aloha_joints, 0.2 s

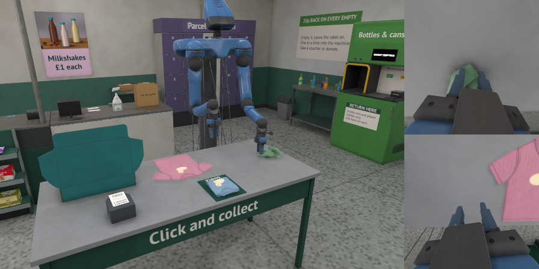R joints 1 -8 124 0 -108 -11, 398 -220 172, 14 0 -99, 17 -98 2, 40. L joints -15 18 68 0 -86 -90, 527 95 35, 0 0 -100, -96 26 0, 32. Torso joints 806. Base. Camera 1965 -1092 830, -84 42 -34, 44 90 -1
[-0.263, 0.317, 1.183, 0.002, -1.501, -1.576, 0.35, 0.015, -0.141, 2.170, 0.002, -1.889, -0.191, 0.43, 0.806, 0.000, 0.000, 0.000]

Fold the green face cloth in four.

[-0.263, 0.322, 1.144, 0.001, -1.466, -1.576, 0.35, 0.015, -0.141, 2.169, 0.002, -1.889, -0.191, 0.43, 0.806, 0.000, 0.000, 0.000]
